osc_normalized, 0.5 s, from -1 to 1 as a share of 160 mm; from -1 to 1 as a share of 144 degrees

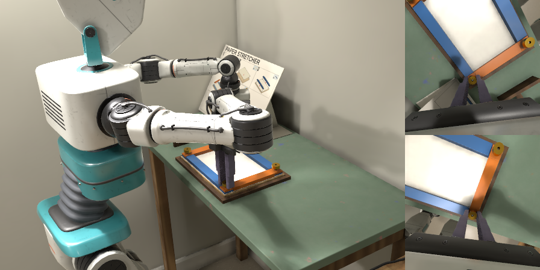R 324 -238 49, 0 0 -100, 9 -100 0, 25. L 531 1 49, 0 0 -100, -84 55 0, 23. Base. Camera -366 -1206 771, 49 76 -43, 82 -56 -7

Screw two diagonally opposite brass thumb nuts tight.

[0.003, 0.001, 0.000, 0.000, 0.000, -0.435, 0.74, 0.000, 0.000, 0.000, 0.000, 0.000, -0.435, 0.73, 0.000, 0.000, 0.000]
